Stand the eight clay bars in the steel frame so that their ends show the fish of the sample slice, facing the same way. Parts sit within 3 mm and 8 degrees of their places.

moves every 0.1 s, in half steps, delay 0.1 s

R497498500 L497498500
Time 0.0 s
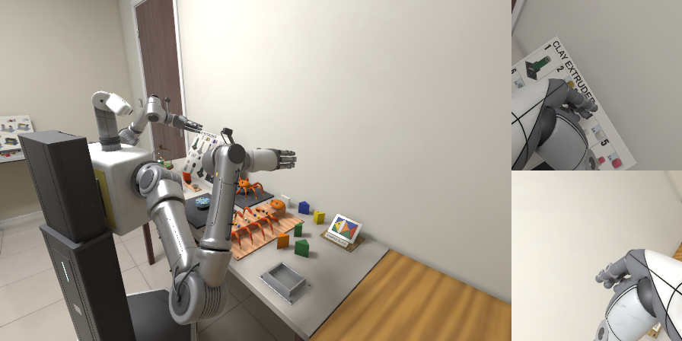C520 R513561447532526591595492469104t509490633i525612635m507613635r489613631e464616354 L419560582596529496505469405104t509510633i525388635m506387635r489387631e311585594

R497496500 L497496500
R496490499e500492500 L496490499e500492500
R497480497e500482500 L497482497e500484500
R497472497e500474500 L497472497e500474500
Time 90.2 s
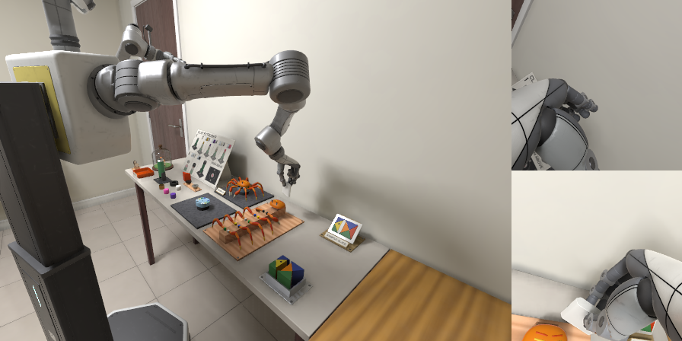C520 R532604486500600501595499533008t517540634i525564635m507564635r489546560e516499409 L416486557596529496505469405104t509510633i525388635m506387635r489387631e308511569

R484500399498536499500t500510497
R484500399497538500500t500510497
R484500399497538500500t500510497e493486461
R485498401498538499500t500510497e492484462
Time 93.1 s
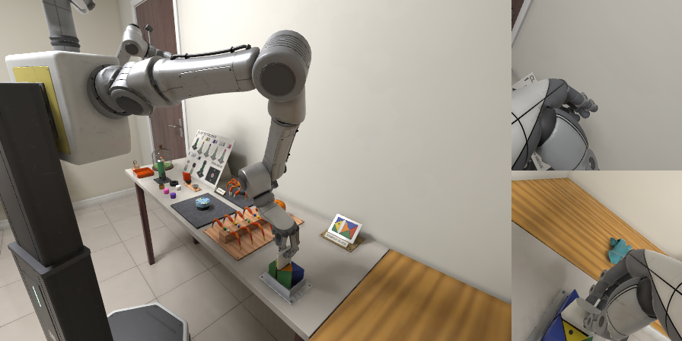C520 R519619396505600499568496427008t517539634i526563635m507564635r488546560e508495376 L417486557596529496505469405104t509510633i525388635m506387635r489387631e308511569

Rt498510497
Rt498510497
Rt498510497
Rt498510497
Rt498510497
R497504500t498510497
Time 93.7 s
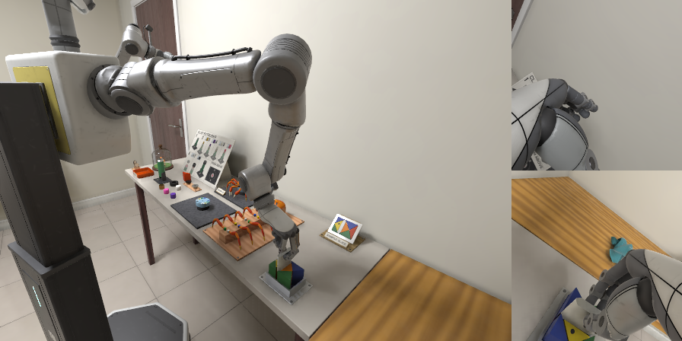C520 R519620396505600499568496427008t517539634i526563635m507564635r488546560e508496377 L417486557596529496505469405104t509510633i525388635m506387635r489387631e308511569

R497512500t498510497
R496518499t498510497
R497520497t498510497e509516520
R498520499t498510497e509514518
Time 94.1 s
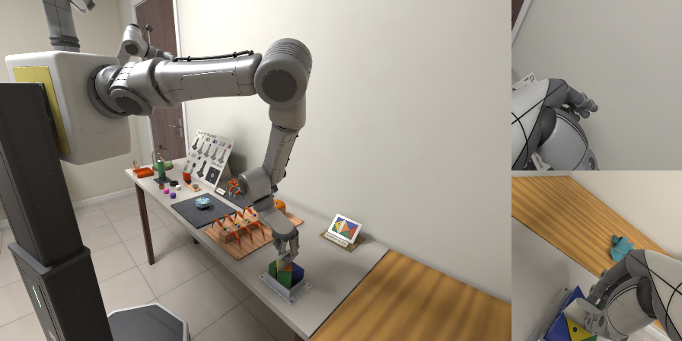C520 R519623396505600499568496427008t517539634i526563635m507564635r488546560e509499379 L417486557596529496505469405104t509510633i525388635m506387635r489387631e308511569

R497518500t498510497
R496516499t498510497
R498512499t498510497
R498508499t498510497
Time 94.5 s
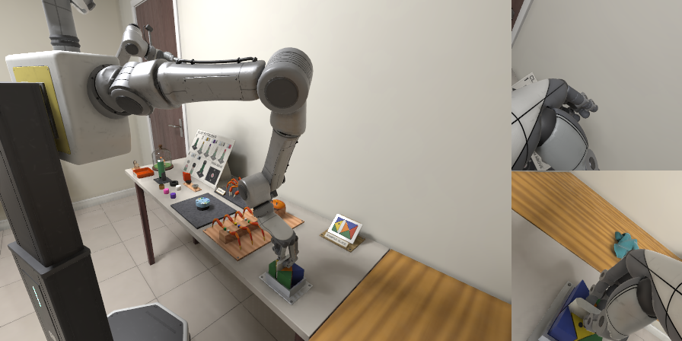C520 R519627396505600499568496427008t517539634i526563635m507564635r488546560e510502381 L417486557596529496505469405104t509510633i525388635m506387635r489387631e308511569

R497506500t498510497
Rt498509497
Rt498509497
Rt498509497
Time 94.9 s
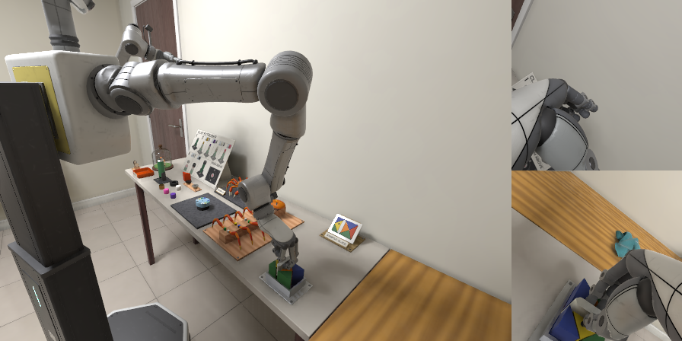C520 R519628396505600499568496427008t517540634i526564635m507564635r488546560e511503381 L416486557596529496505469405104t509510633i525388635m506387635r489387631e308511569

Rt498509497i499494498
Rt498509497
R497502497t498509497
R494502498t497509497
Rt497509497
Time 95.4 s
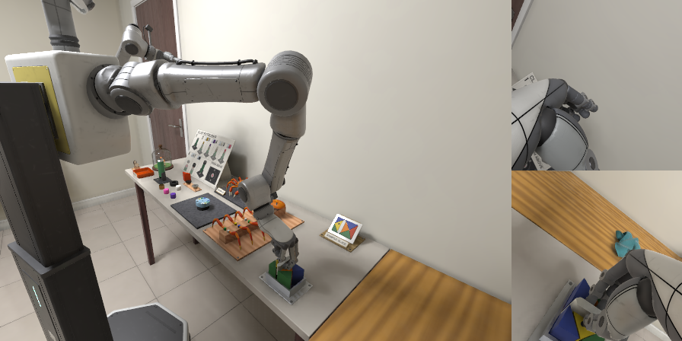C520 R519628396505600499568496427008t517540634i526564635m507564635r488546560e511503381 L416486557596529496505469405104t509510633i525388635m506387635r489387631e308511569

Rt497509497
Rt497508497
Rt497508497
Rt497509497
Rt497509497
